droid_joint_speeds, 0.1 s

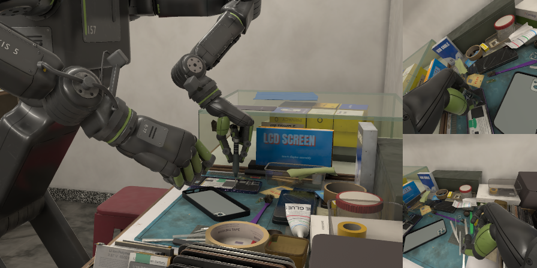R joints 105 86 -145 124 31 -6 92, 370 -243 135, 0 65 -76, 100 0 0, 16, tips 17 25 107, 17 69 108, 6 44 74, -10 40 66, -21 39 59. L joints 92 17 -131 123 -147 80 -41, 388 60 86, 5 -6 -100, -98 -20 -3, 2, tips 17 -34 124, 16 -56 126, 6 -45 62, -10 -44 55, -20 -38 54. Torso joints 450. Base. Camera 609 -901 349, -29 93 -21, 95 30 -1

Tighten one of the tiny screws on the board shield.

[0.00, 0.00, 0.00, 0.00, 0.00, 0.00, 0.00, 0.83, 0.000, 0.000, 0.000, 0.000, 0.000, 0.000, 0.000, 0.000, 0.000, 0.000, 0.000, 0.000, 0.000, 0.000, 0.000, 0.06, 0.06, -0.09, 0.04, -0.16, -0.20, -0.18, 1.00, 0.000, 0.000, 0.000, 0.000, 0.000, 0.000, 0.000, 0.000, 0.000, 0.000, 0.000, 0.000, 0.000, 0.000, 0.000, 0.000, 0.000, 0.000, 0.00]
